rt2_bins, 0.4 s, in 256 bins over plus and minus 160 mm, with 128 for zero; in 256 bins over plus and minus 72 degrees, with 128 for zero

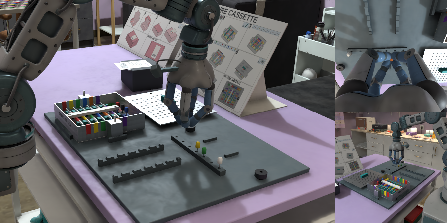R 549 -158 92, -4 5 -100, 71 71 1, 5, tips 0 -12 156, 12 0 157, 0 12 157, -12 0 157. Base. Camera -19 -1006 544, 48 79 -39, 86 -51 2

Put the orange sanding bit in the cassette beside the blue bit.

0 108 195 142 126 125 128 255 128 128 128 128 128 128 128 128 128 128 128 128 128 128 128
